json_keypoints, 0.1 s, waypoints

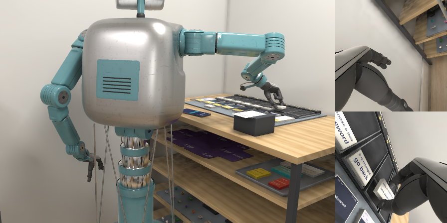R 425 -576 889, -24 -47 -85, 80 -59 10, 17, tips 15 25 124, 15 69 125, 6 45 63. L 100 270 532, 14 0 -99, -99 0 -14, 96, tips 15 12 123, 21 -106 124, 4 -106 125. Base. Camera -1183 -568 1200, 92 32 -22, 33 -94 1
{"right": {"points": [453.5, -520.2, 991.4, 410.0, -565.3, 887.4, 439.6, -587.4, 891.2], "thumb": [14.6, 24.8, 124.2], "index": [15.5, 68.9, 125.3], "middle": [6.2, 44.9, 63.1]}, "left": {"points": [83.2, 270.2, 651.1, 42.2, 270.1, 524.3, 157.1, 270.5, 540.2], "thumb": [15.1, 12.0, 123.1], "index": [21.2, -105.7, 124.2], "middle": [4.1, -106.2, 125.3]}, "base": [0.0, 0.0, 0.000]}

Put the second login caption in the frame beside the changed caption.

{"right": {"points": [454.4, -521.3, 984.2, 417.2, -570.9, 880.8, 435.4, -584.4, 883.2], "thumb": [15.6, 30.8, 123.2], "index": [16.5, 61.9, 124.3], "middle": [6.2, 45.0, 63.0]}, "left": {"points": [82.7, 270.6, 651.1, 41.7, 270.5, 524.2, 156.6, 270.9, 540.2], "middle": [4.1, -106.1, 125.3]}, "base": [0.2, 0.2, 0.001]}
